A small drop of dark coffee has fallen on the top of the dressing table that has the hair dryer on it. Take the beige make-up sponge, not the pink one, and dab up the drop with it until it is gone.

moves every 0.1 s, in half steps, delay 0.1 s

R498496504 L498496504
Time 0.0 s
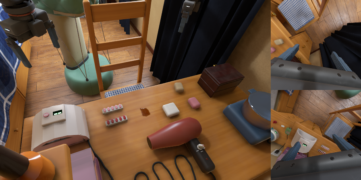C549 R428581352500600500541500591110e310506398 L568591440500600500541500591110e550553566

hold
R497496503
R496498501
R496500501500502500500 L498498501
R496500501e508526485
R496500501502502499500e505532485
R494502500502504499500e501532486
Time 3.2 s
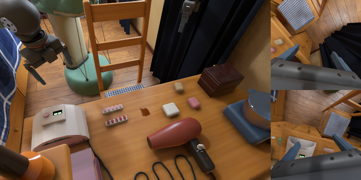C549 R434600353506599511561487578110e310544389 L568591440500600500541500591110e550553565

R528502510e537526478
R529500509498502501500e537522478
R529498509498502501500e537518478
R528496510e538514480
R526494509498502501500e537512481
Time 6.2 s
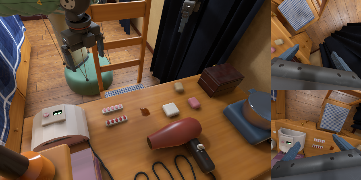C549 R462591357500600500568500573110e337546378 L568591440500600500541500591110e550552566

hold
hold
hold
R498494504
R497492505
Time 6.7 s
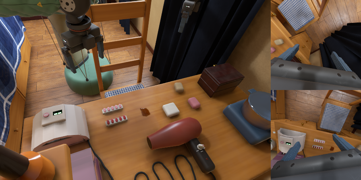C549 R462592357500600500568500573110e337546378 L568591440500600500541500591110e550552566

hold
R498494504
hold
hold
R515498505499502498500
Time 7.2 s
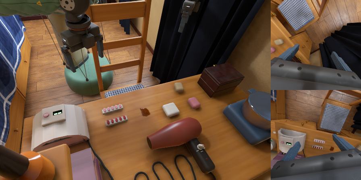C549 R462591358500600500568500573110e337546378 L568591440500600500541500591110e550552566

R535500509499504498500
R561506513500508500500
R580510515500512500500
R598512518500518500500 L500498503
R606512522500520500500
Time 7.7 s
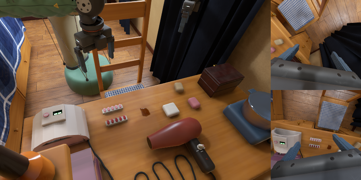C549 R473593359500600500572500570110e348546375 L568591440500600500541500591110e550552566

R609512522500522500500e619492487
R606512522499524498493
R608510520499526498500 L497494503
R606512522499528498484
R608512520499528498500
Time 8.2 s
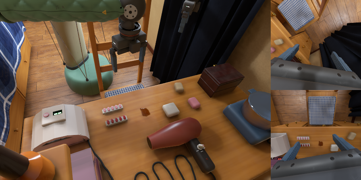C549 R504598365500600501586500551095e380544372 L568591440500600500541500591110e550552566

R611514520500528500490e627504512
R608514520500526500500e624502517
R609514522499526498491e623504523
R609512522499526498500
R609510522499524498493
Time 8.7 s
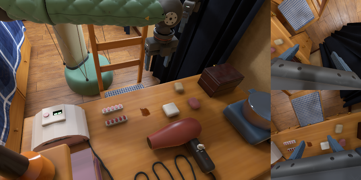C549 R533603369500600501596500528075e409544376 L568592440500600500541500591110e550553565

R599514520497520500500
R590522518497516500496
R577534515499514498500e599524538
R557544511499510498500e583524534
R542558509499506498500
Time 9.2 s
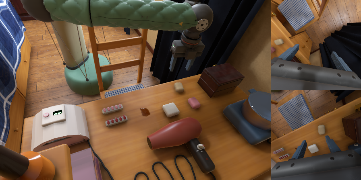C549 R557609373500600500599500512064e432547384 L568591440500600500541500591110e550552565

R527566506
R514556504
R503542503
R498520504
hold
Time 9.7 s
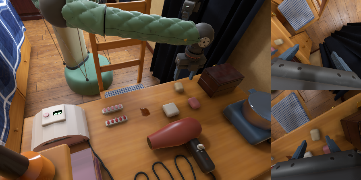C549 R563624374500600500599500511064e436554386 L568591440500600500541500591110e550552566

hold
hold
hold
hold
R498496501
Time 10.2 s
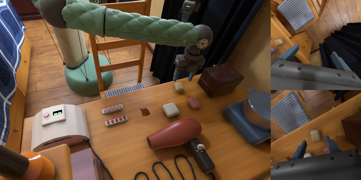C549 R563624374500600500599500511064e436554386 L568591440500600500541500591110e550552566

R497496500
L498496504
hold
hold
hold
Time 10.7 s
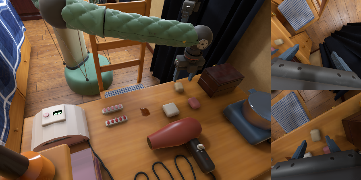C549 R562624374500600500599500511064e436554386 L568591440500600500541500591110e550552566

R498512501500504500500
R497530500500506500494
R496544498500506500500e523528514
R497548497500504500490e524528516
R496542498e529528515
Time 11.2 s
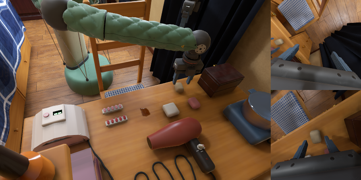C549 R562630373500600500600500507058e436556386 L568591440500600500541500591110e550552566

R497526500
R498510501
hold
hold
R498496501500500500465
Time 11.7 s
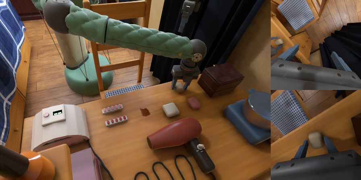C549 R562637373500600500600500507054e437559387 L568591440500600500541500591110e550552566

R498496501
hold
hold
hold
hold
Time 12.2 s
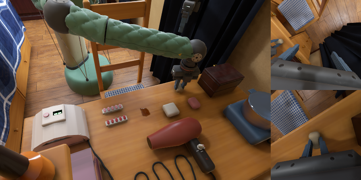C549 R562637373500600500600500507021e437559387 L568591440500600500541500591110e550552566

R498494504
R498484504
R500470503
R498454501
R498444501
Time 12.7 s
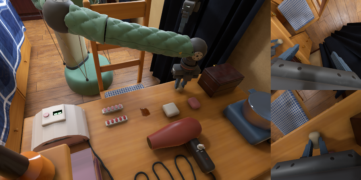C549 R562634373500600500600500507021e436557386 L568591440500600500541500591110e550552566

R500448503
R498460504
R500478503
hold
hold
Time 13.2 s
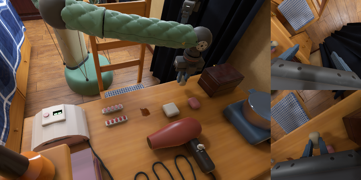C549 R562625373500600500600500507021e436554386 L568591440500600500541500591110e550552566

R497496503
R496496501
R485494492e510506505
R470494478e499502498
R450494458
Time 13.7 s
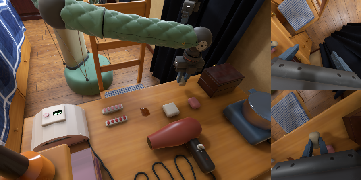C549 R561625372500600500600500507021e435554385 L568591440500600500541500591110e550552566

R433494444
R420496432
R416494430e449506481 L498496501
R412494426e445502482
R413492427e451502484
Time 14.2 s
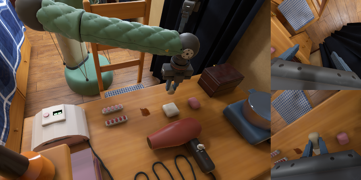C549 R544625357500600500600500507021e419553379 L568591440500600500541500591110e550552566

R416494428e457508487
R421496434e460510490 L500496503
R433512444e469514495
R446530457e483522499
R468546475e507526502
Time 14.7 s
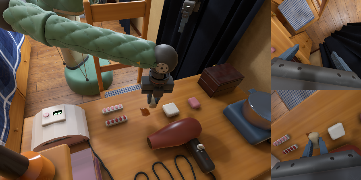C549 R523625339500600500600500507021e401553374 L568591440500600500541500591110e550552566

R481556487
R495548497
R497530500
R498514504
R498500504
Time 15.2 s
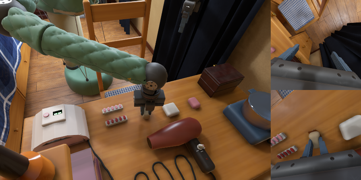C549 R519638334500600500600500507021e399557374 L568591440500600500541500591110e550552566

R500484506
R505474509
R514480519
R519494528 L497496503
R513510524
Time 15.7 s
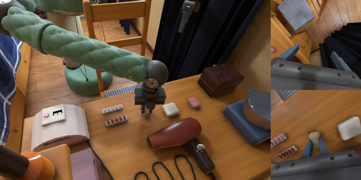C549 R521636337500600500600500507021e401557374 L568591440500600500541500591110e550552566

R504516510
R498510501
R498498501
R495484504e517498504
R490474504
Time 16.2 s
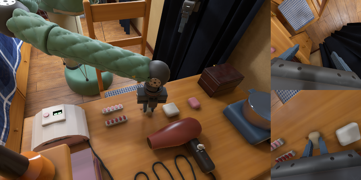C549 R522638339500600500600500507021e401557375 L568591440500600500541500591110e550552566

R478478508
R466494513
R472510511
R487516506
R500512503
